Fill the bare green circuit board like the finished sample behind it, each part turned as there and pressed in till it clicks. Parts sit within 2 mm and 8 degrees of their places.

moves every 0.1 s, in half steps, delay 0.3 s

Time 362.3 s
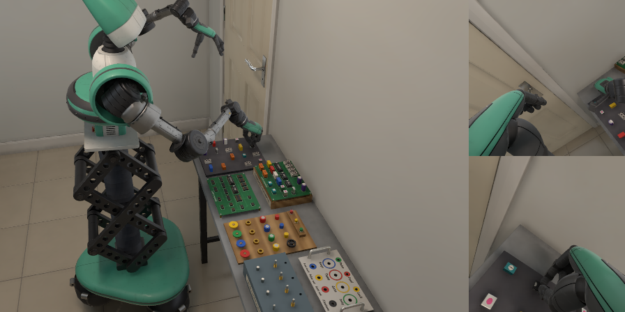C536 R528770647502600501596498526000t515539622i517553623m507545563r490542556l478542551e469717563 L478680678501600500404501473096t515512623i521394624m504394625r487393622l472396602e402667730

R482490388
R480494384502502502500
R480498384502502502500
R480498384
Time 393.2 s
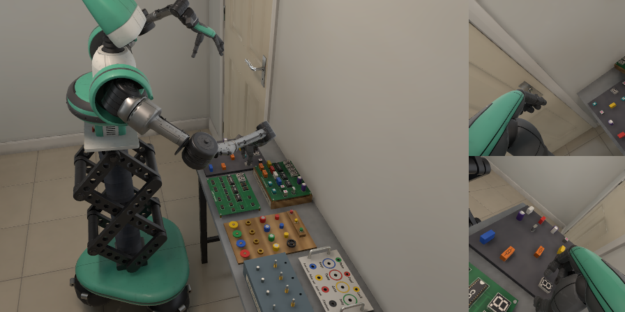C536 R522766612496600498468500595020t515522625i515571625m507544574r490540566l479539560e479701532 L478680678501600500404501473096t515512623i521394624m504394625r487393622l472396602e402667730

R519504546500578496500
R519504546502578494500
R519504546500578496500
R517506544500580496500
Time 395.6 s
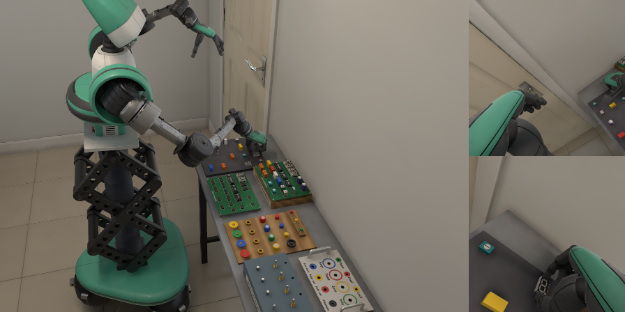C536 R532774636501600501596498529012t515528624i516566625m506544571r490541564l479539557e474713551 L478680678501600500404501473096t515512623i521394624m504394625r487393622l472396602e402667730

R500488500i501490498m500500497r500500497l500500498
R494494498e506494494
R490500496m500500497r500501497l500501498
R492508498
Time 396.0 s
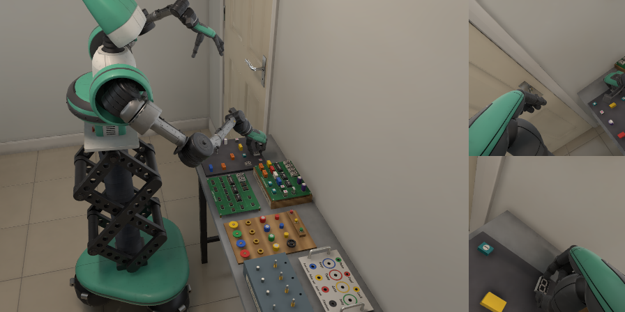C536 R533773636501600501596498529011t515529624i516566625m506544568r490541561l479540555e475713550 L478680678501600500404501473096t515512623i521394624m504394625r487393622l472396602e402667730

R496512500
R500516500m500501498r499501499l500501499
R500520500
hold
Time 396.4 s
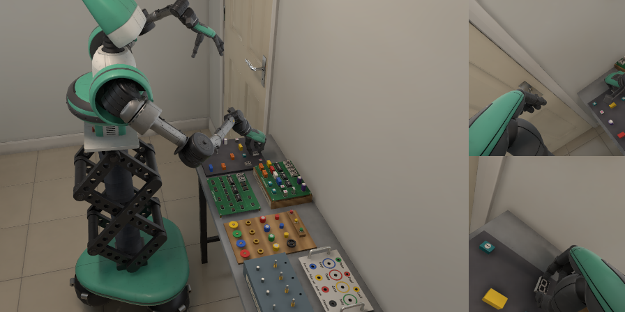C536 R531773636501600501596498529011t515528624i516566625m507544564r490542557l479540552e475712549 L478680678501600500404501473096t515512623i521394624m504394625r487393622l472396602e402667730

hold
hold
R498498498
R498484496
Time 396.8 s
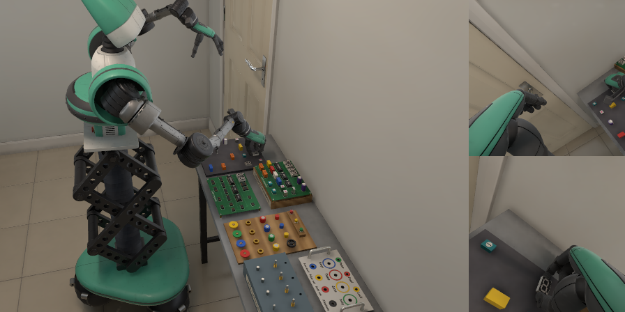C536 R531774636502600501596498529012t515528624i515565625m507545562r490542557l478541551e475713550 L478680678501600500404501473096t515512623i521394624m504394625r487393622l472396602e402667730

R498472490
R496462482
R491462462
R485466442
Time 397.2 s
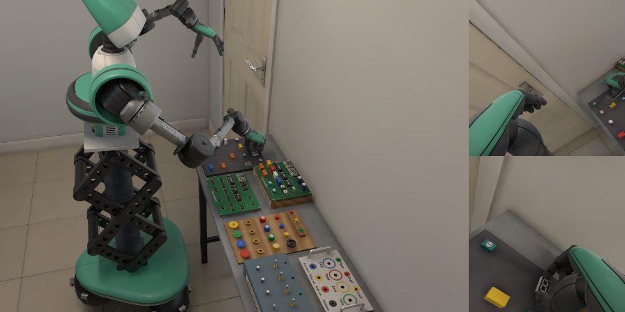C536 R531773636501600501596498529012t515528624i515565625m507545562r490542557l478541551e475712549 L478680678501600500404501473096t515512623i521394624m504394625r487393622l472396602e402667730

R481474420
R477478408e485480406
R475486402e480476400
R474490400e473472402
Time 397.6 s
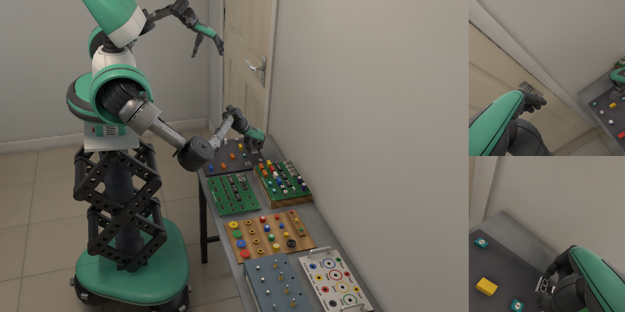C536 R529766629502600501596498529012t515528624i515565625m507545562r490542557l478541551e475711540 L478680678501600500404501473096t515512623i521394624m504394625r487393622l472396602e402667730

R474498400
R476502400
R477514408
R479524418500500500500
